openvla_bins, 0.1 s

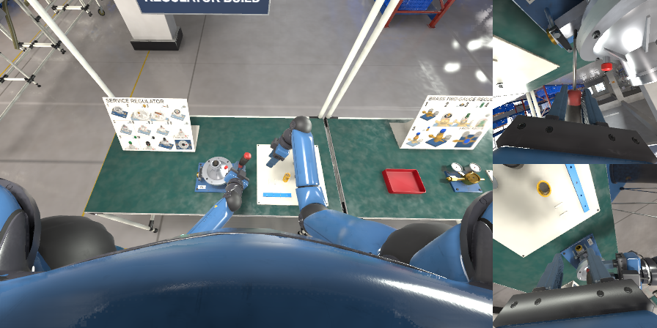R 111 -17 846, -37 52 77, -28 73 -63, 46. L -31 12 882, 10 -57 82, -78 -55 -29, 28. Base. Camera 942, 0 -45 -89

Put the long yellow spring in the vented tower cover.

144 134 134 133 139 123 124 128 128 128 128 128 128 0 128 128 128
